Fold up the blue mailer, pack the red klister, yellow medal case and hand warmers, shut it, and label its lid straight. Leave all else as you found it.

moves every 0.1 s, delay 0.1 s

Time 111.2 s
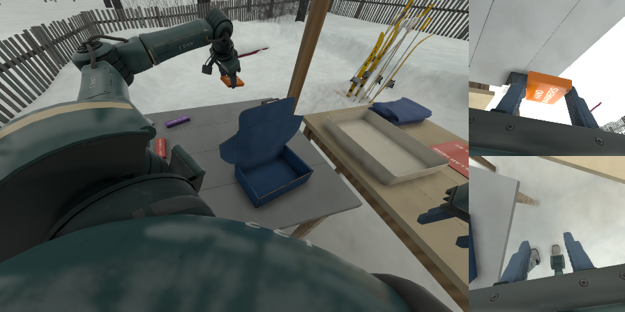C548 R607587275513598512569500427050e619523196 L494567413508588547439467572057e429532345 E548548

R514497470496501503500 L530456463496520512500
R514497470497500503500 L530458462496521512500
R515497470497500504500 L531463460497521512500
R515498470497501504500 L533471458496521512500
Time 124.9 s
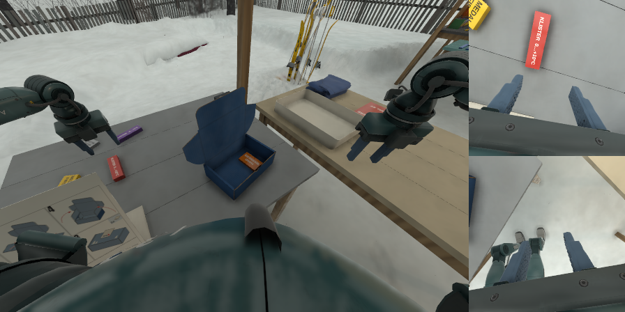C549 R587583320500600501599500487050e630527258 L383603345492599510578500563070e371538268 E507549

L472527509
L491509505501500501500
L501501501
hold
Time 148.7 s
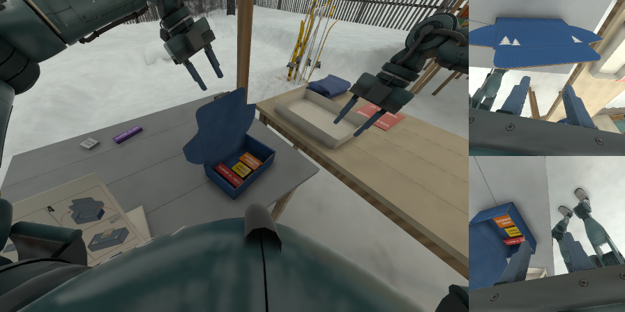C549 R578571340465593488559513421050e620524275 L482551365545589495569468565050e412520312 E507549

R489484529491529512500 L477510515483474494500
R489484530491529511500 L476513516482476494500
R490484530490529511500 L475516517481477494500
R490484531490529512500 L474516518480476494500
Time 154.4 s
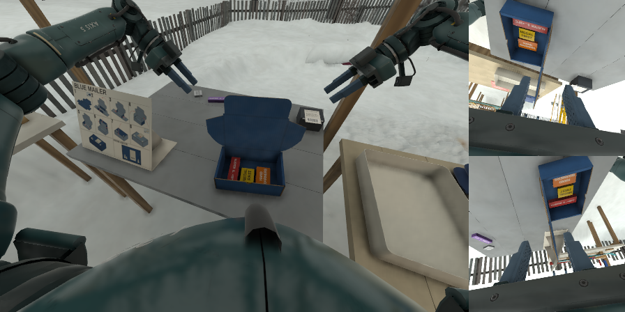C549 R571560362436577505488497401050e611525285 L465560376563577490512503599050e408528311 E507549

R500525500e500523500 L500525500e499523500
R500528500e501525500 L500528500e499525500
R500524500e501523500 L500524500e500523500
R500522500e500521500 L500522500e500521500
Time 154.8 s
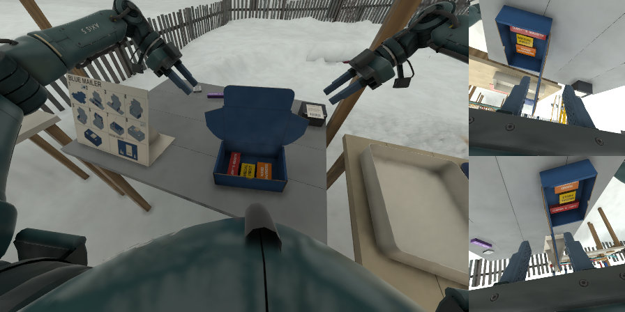C549 R571561362436577505488497401050e612525284 L465562376563577490512503599050e407529311 E507549

R500521500e500522500 L500521500e500521500
R500521500e500521500 L500521500e500521500
R500520500e500520500 L500520500e500521500
R500519500e500520500 L500519500e500520500
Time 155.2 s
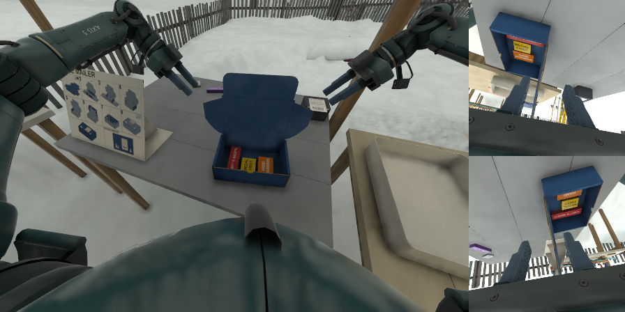C549 R571562362436577505488497401050e612526284 L465562376563577490512503599050e407529311 E507549

R500516500e499519500 L500516500e501518500
R500510500e499513500 L500509500e501513500
hold
R500499500
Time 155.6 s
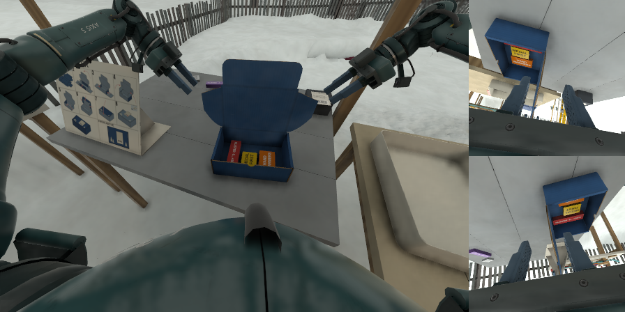C549 R571560362436577505488497401050e611525284 L465560376563577490512503599050e407528311 E507549

hold
hold
R498504500500500500472 L501503499500500500480
R487517497 L509512495
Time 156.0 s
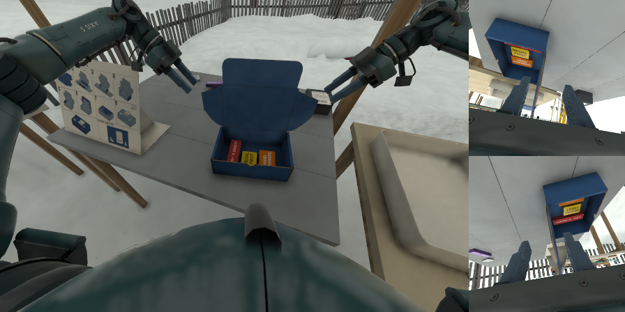C549 R571560362436577505488497401050e611525284 L465560376563577490512503599050e407528311 E507549

R476531496501501500500 L516522491500501499473
R473535498 L519526491
R477528500501500500472 L518523493
R486516501 L517520495501500500500
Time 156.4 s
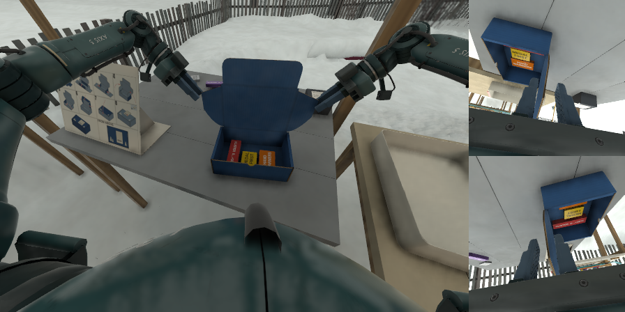C549 R563570361436577507487498401022e613529284 L470567373564576490513503599023e406532311 E507549

R495506500500502500500 L515518497501500500478
R499500496500510500500 L509511499
R498500492501518500500 L503504499500498500500
R497500490501522500500 L500499495501489500500
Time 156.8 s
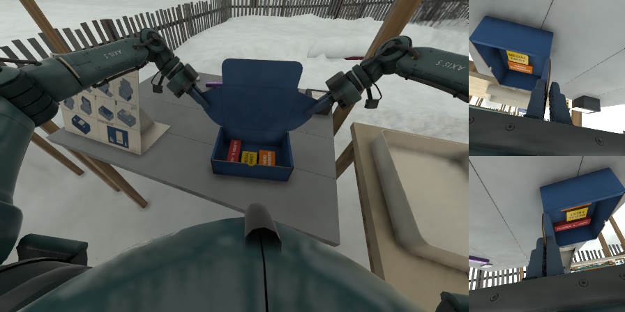C549 R559574360437577510482498402002e614530283 L476575372563577490513502599005e407535311 E507549

R496500490501523500500e517486474 L500499491501480500500
R495500490501524500500e513486478 L501499488501476499500
R495500491500524499500e508485483 L501499488501475499500
R494500492500524500500e504483487 L503499489500474500500
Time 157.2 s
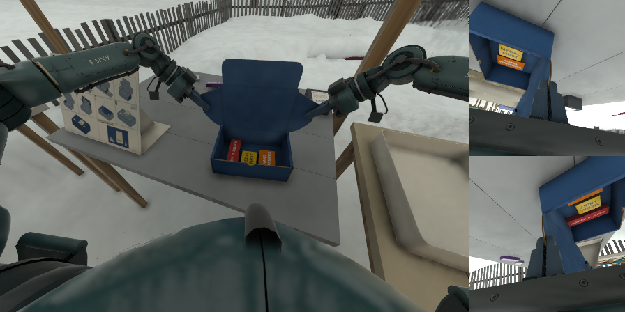C549 R558574356444577532450500413002e622525272 L476575369564577507489500599002e397534305 E507549

R494500493499523500500 L504499490500474500500e487483486
R493500494499523499500 L505499490500475500500
R492501494499523499500 L505499490500475500500
R492501494499523499500e493487505 L506499491500475500500
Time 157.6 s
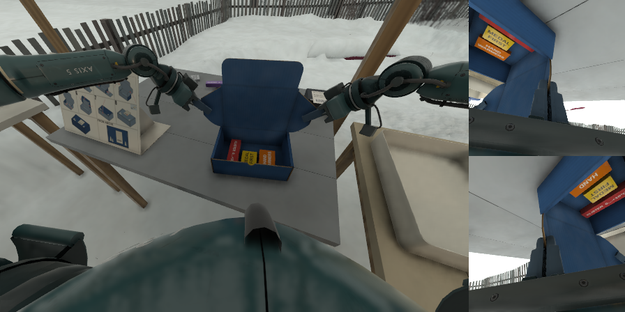C549 R555574353459576550423500436002e622517268 L477575364556577531452500588002e391527299 E507549

R491501495499523500500e491493510 L507500492500475500500
R491501497499523500500e488493514 L509500493500475499500
R491501498499523499500e484491518 L509500494500475499500
R490501498499523500500e480490521 L509499495500475500500
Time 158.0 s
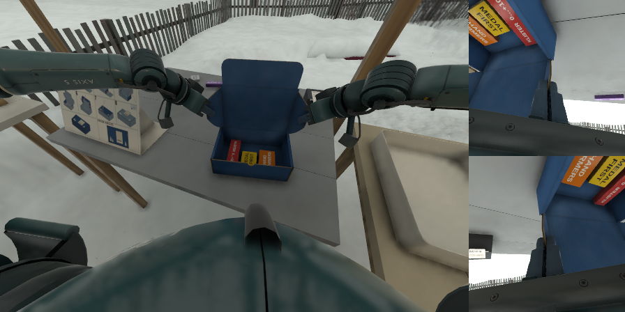C549 R551574351477576561406500465002e619513271 L480575361541577549423500564002e393521299 E507549

R490501498500523500500 L510499496500475500500
R490502499501523500500 L510500496501475499500
R490503499503523499500 L510501496503475498500
R492505496507518499500 L509502494507479497500
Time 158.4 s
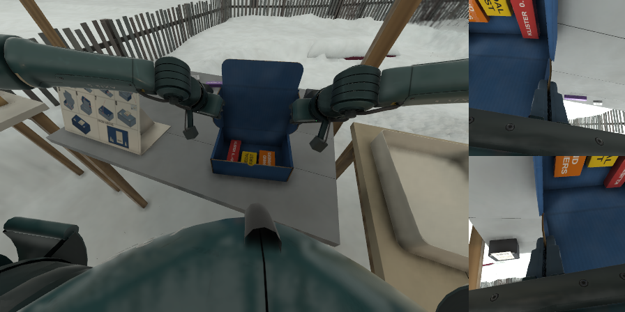C549 R547574350499576565400499499002e610509279 L484575358521576561405500532002e402518306 E507549

R494508492513512498500 L507504492511484497500
R497512489518505497500e489509514 L503509489516491497500e516508510
R498515488521501497500e489514515 L500512487520497496500e510514508
R499515490519500497500 L499513488520500496500e508519508
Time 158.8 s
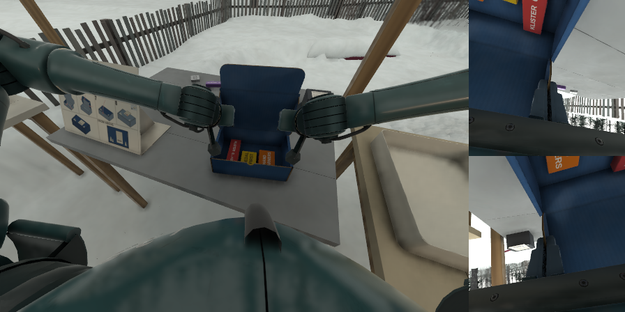C549 R545576347513563577402499518002e603510286 L486577355506564577400500508002e412519312 E507549

R499513492516501497500 L501511490518500496500e513515509
R499512493514501498500 L501510491515500497500e530490508
R499508496508500499500 L500506494510501498500e527480505
hold
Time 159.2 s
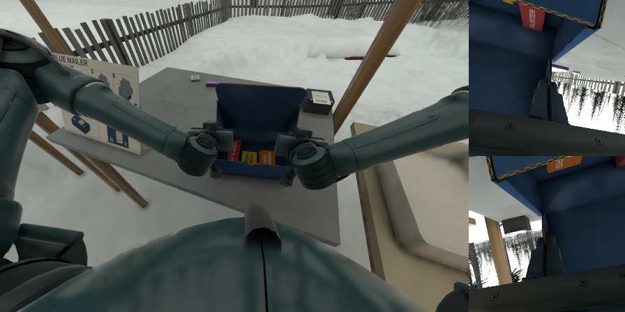C549 R544581342515539591402497517002e598518293 L486582350508540591400502507002e420522315 E507549

hold
L501499501
R500501501499500499518
hold
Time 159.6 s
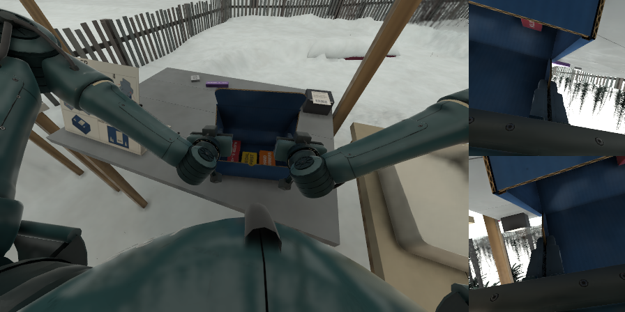C549 R544582342515537592402497517002e598519294 L486583350508538592400502508002e422520316 E507549

hold
hold
R500500499499500500500
R498502490492499502500
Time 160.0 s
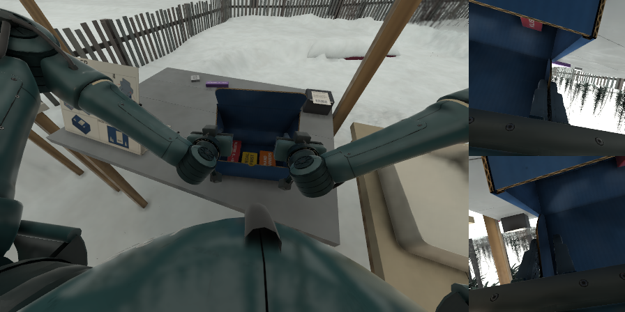C549 R544582342515538591401498517020e597519294 L486583350509538592400502509002e422519316 E507549

R496504481485498503500
R496506478481499503500
R498505479480498501535
R510487488481492494500
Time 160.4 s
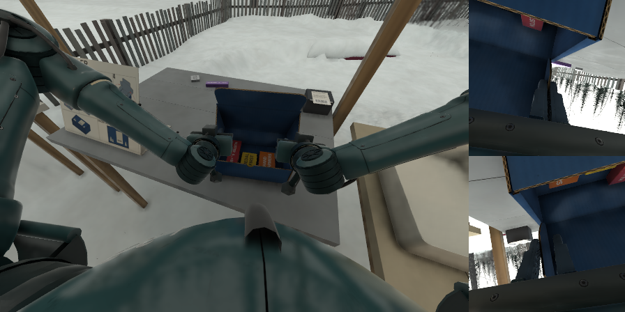C549 R543584336512554583401498516020e601516291 L486583350509538592400502509002e422520316 E507549

R523466497482485488500e530461452
R530454501483481485500
R529454502483480484500
R526456505483479484500
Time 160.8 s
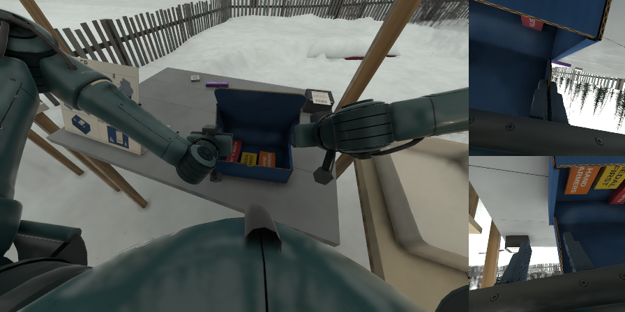C549 R550572333508573568401514496054e612503274 L486583350509538592400502509002e422520316 E507549

R522458510483478485500
R512465520483477487500
R503472529483476489500
R497475535484475490500
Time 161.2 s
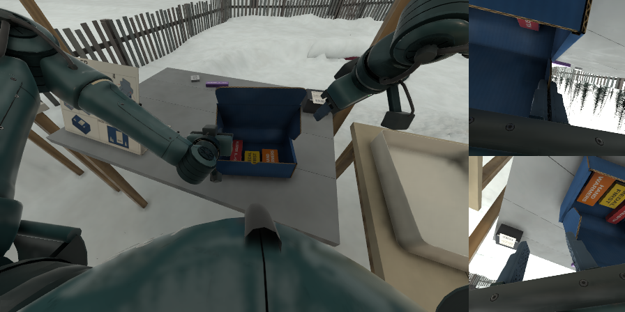C549 R559555338505586551412528461055e614498264 L486583350508538592400501509002e422519316 E507549

R494476535484475490500
R487480531485475491500
R477486526486475493500
R461497516487476496500
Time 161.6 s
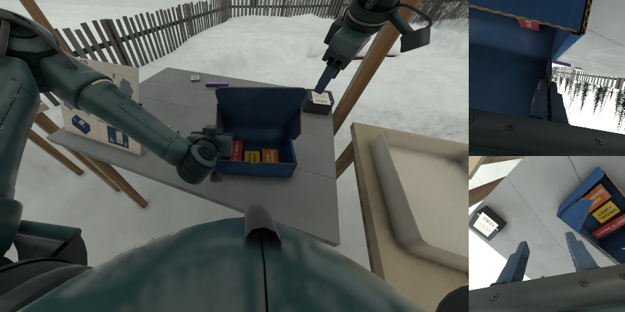C549 R556545352503595530437525427055e602496277 L486583350508538592400502508002e422519316 E507549

R446505506488477498500e454503530
R438510500489478498500
R438510499489479498500
R445511496490481499500
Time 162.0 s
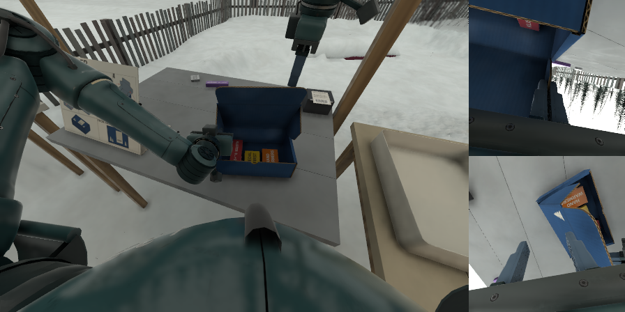C549 R536545355500599512467511406055e582497291 L486582350508538592400502508002e422519316 E507549

R456511491492485500500
R474514485495491500500
R489518481
R497523481
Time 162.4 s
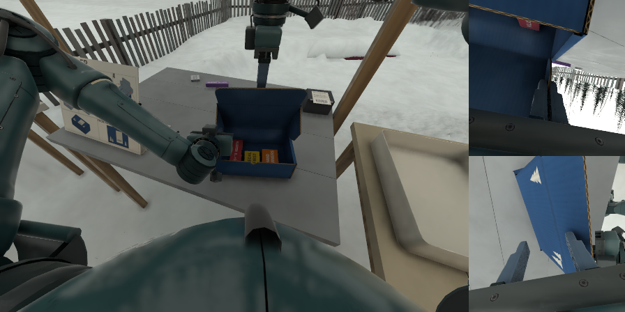C549 R517550352500600500489500401055e568502297 L486582350509538592400502509002e422519316 E507549

R499528484
R500532491
R501532498499500500500e504509504
R502529503495500500500
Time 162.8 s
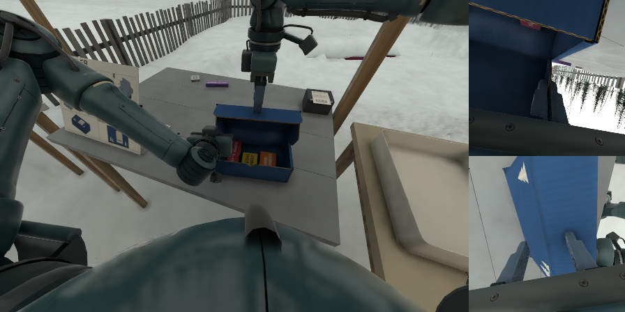C549 R516559346500600500489500401055e573503297 L486583350509537593400502509002e422520316 E507549

R502526506492500501500
R502517506495501501497
R502508504499501500500
hold
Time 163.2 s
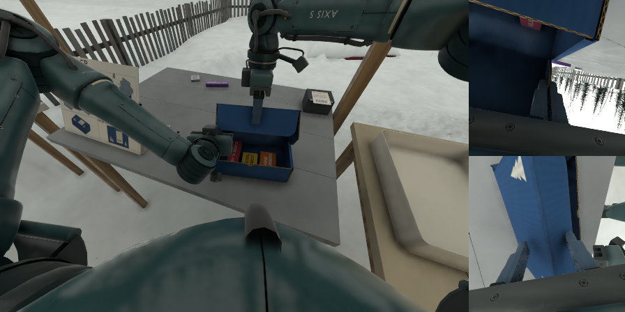C549 R516568347499600491489490401056e571509300 L486583350509538592400502509002e422519316 E507549

hold
hold
hold
L500500499501500499518
hold
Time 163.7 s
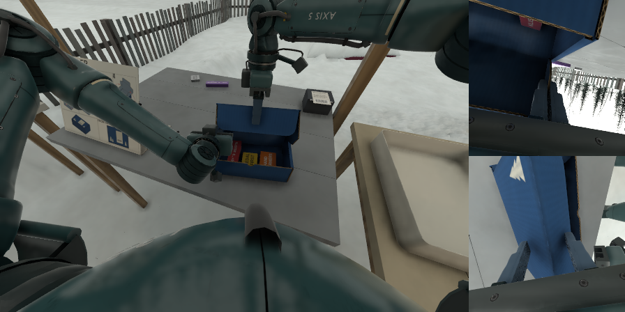C549 R516569347499600491489490401053e571509301 L486583350508538592400502508003e422519316 E507549

hold
hold
L500502494496501501500
L500503483488502502500
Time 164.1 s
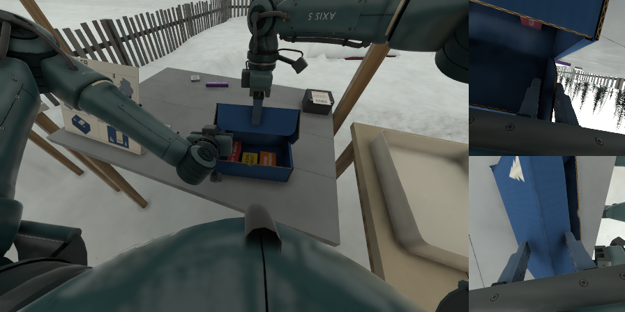C549 R516569347499600491489491401053e571509301 L486583350509538592400502508020e422520316 E507549

L499505476482502502500e491487492
L499507475480501502500
L496508483483507504500
L491508494487517505500
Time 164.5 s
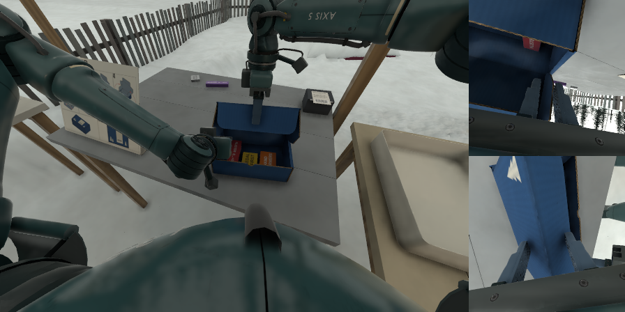C549 R516569347499600491489491401053e570509301 L486585340510560580401502511020e418515313 E507549

L487507501491525505500e442508472
L486507503493528505500e438521467
L486507502493528505500e447524466
L486508500493528505500e460519468
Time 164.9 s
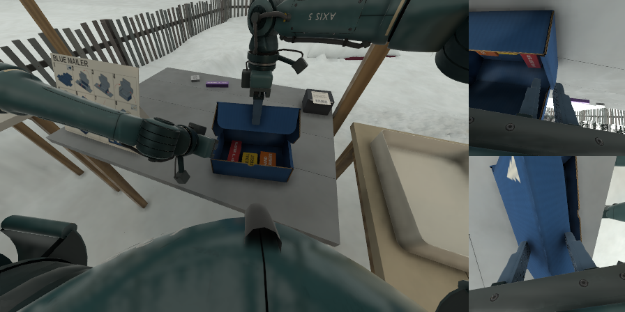C549 R516569347499600491489491401053e571509301 L480588340531571563411499545020e398518303 E507549

L491509491495529502540e468517471
L497514478499529499540e473523474
L501518467502530498540e476528475
L503521460503530497540e481526477
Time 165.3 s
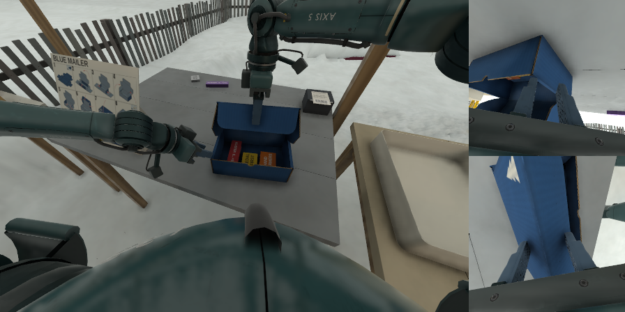C549 R516569347499600491489491401053e571509301 L477593333552575541437501578034e383527290 E507549

L506521460503528495525e487522482
L510521461503526494500e493517490
Re501500500 L518518471504518493500e501517503
Re501500500 L530514484504507491500e509525514
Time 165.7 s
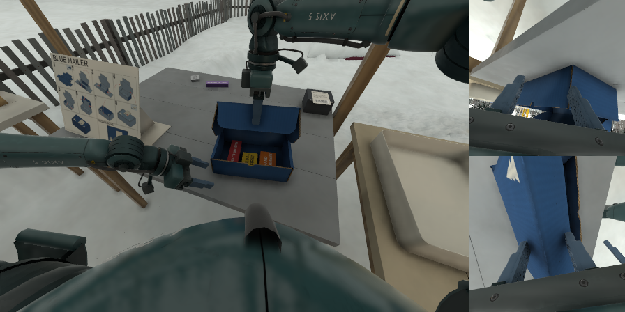C549 R516569347499600491489491401053e571509301 L481602317570568521471501596070e377537282 E507549

L539511492503499490500
L542508496503496488496
L544507499503495488500
R501503500502500500500 L544507501503494488500
